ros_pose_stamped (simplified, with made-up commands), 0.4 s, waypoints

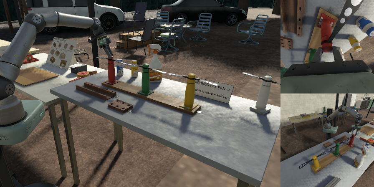R 495 490 208, 41 -5 -91, 14 99 1, 35. Base. Camera 684 -920 566, 1 91 -41, 100 -1 0
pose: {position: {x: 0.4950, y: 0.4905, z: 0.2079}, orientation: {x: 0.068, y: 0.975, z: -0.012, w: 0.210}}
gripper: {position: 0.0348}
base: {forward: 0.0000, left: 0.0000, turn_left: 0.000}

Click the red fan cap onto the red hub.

pose: {position: {x: 0.4953, y: 0.4904, z: 0.1858}, orientation: {x: 0.067, y: 0.976, z: -0.015, w: 0.204}}
gripper: {position: 0.0258}
base: {forward: -0.0001, left: 0.0001, turn_left: 0.000}
